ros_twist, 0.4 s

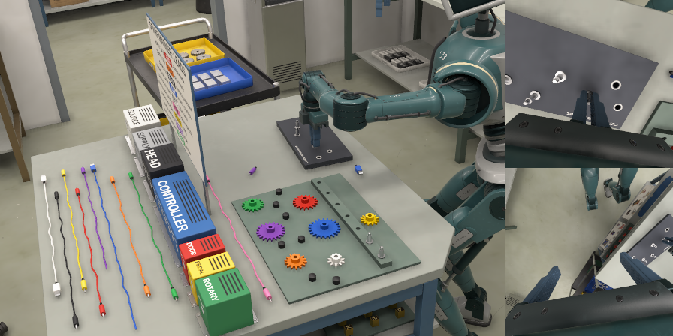R 355 -218 351, 0 0 -100, 0 100 0, 110. L 474 174 38, 0 0 -100, -65 76 0, 9. Base. Camera -63 1774 986, 37 -77 -52, -92 -38 -8

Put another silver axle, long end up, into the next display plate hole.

right_twist: {linear: {x: 0.000, y: 0.000, z: 0.000}, angular: {x: 0.00, y: 0.00, z: 0.00}}
right_gripper: {position: 0.110}
left_twist: {linear: {x: -0.001, y: 0.000, z: -0.003}, angular: {x: 0.00, y: 0.00, z: 0.00}}
left_gripper: {position: 0.022}
cmd_vel: {linear: {x: 0.000, y: 0.000}, angular: {z: 0.000}}
